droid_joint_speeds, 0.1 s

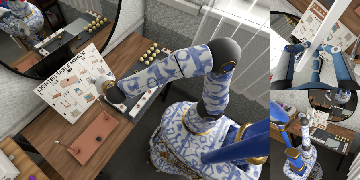R joints -20 13 23 109 -65 53 -10, 544 194 301, 71 -26 -66, 10 96 -27, 14, tips 0 -22 147, 9 8 143, -8 8 143. Torso joints 469. Base. Camera 171 421 905, 30 -41 -86, -80 -60 0

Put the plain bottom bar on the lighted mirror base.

[-0.43, 0.07, 0.18, 0.05, -0.74, 0.43, -0.44, 1.00, 0.000, 0.000, 0.000, 0.000, 0.000, 0.000, 0.000, 0.000, 0.000, 0.000, 0.000, 0.000, 0.00]
